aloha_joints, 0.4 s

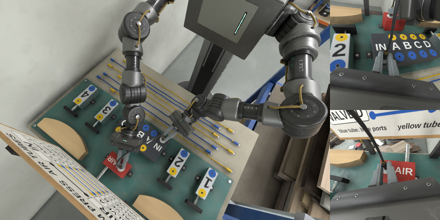R joints 87 -2 -123 47 -15 -16 -55, 826 14 92, 80 31 -52, 37 -93 0, 12. L joints 92 23 -124 109 -15 -57 -52, 629 85 80, 81 -26 -52, -31 -95 0, 12. Torso joints 740. Base. Camera 809 159 768, -37 -20 -91, -59 80 7
[1.600, 0.408, -2.159, 1.902, -0.269, -1.000, -0.903, 0.11, 1.512, -0.036, -2.142, 0.822, -0.256, -0.279, -0.966, 0.11, 0.740, 0.000, 0.000, 0.000]

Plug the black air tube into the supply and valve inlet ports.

[1.552, 0.395, -2.165, 1.834, -0.255, -0.938, -0.928, 0.00, 1.426, -0.110, -2.162, 0.617, -0.270, -0.152, -0.990, 0.00, 0.740, 0.000, 0.000, 0.000]
